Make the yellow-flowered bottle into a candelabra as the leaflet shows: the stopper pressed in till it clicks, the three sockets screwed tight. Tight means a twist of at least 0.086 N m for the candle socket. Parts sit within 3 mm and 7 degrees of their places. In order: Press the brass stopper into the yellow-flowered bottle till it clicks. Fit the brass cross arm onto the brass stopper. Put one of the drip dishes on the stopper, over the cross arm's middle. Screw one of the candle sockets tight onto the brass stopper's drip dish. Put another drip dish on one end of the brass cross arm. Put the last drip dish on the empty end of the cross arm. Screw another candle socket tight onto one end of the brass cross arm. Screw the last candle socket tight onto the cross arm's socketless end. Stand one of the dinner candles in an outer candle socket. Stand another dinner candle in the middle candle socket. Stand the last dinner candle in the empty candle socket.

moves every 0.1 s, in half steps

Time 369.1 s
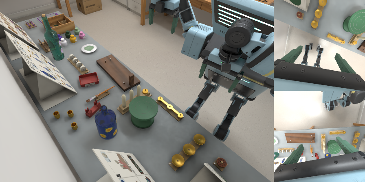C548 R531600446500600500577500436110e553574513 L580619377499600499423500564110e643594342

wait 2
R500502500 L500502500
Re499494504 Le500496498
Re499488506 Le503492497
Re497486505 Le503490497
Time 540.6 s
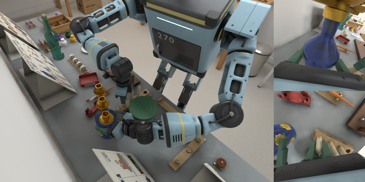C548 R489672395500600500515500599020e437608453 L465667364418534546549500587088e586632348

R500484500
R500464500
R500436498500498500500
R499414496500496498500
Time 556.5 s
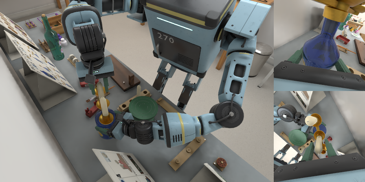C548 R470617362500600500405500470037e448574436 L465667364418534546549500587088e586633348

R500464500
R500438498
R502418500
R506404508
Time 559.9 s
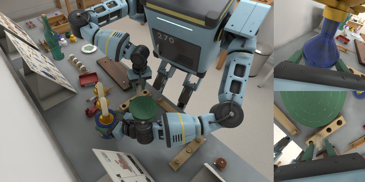C548 R507669412500600500405500470037e439597445 L465667364418534546549500587088e586633348

R498520500
hold
R500500500
hold
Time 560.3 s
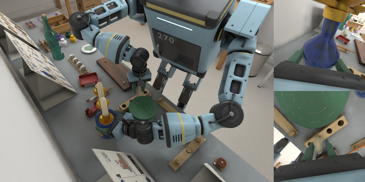C548 R507672412500600500405500470037e439599445 L465667364418534546549500587088e586633348

R500500500500500500464
hold
hold
hold
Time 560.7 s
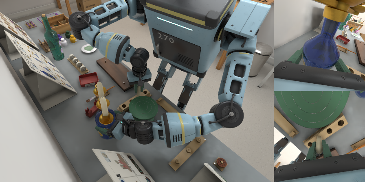C548 R507672412500600500405500470020e439599445 L465667364418534546549500587088e586633348

R500496500
R500484500
R500468500e498474500
R497444497e496458501
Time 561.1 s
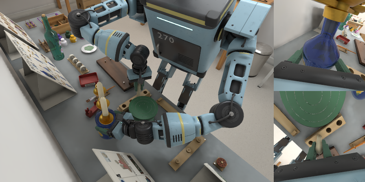C548 R507667412500600499405500470020e439596445 L465667364418534546549500587088e586632348

R490424491
R476414482
R463412474
R454414468
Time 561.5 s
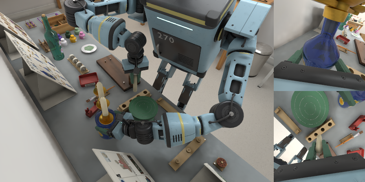C548 R501648408500600500405500470020e436585449 L465667364418534546549500587088e586632348

R449418465500500498500
R447420464e489452528
R445422464e495456521
R446422462
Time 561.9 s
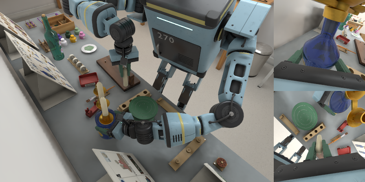C548 R489631400500600500405500470020e434575454 L465667364418534546549500587088e586632348

R445422464
R445422464
R444422461
R442426461
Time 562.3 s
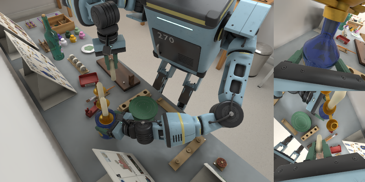C548 R477614392500600500405500470020e435569456 L465667364418534546549500587088e586632348

R442434461
R442458461
R446486462
R464514477
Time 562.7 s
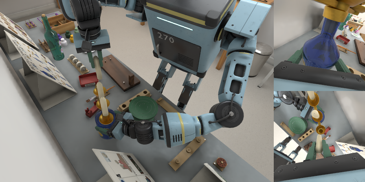C548 R465606383500600500405500470020e436566454 L465667364418534546549500587088e586632348

R488526491
R498520500
hold
hold
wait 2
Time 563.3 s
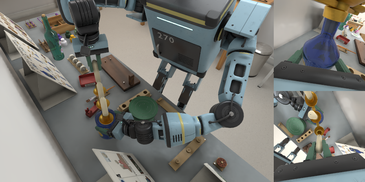C548 R465610383500600500405500470020e436568454 L465667364418534546549500587088e586632348

R501500496
R500502492
R500504490
R500504490
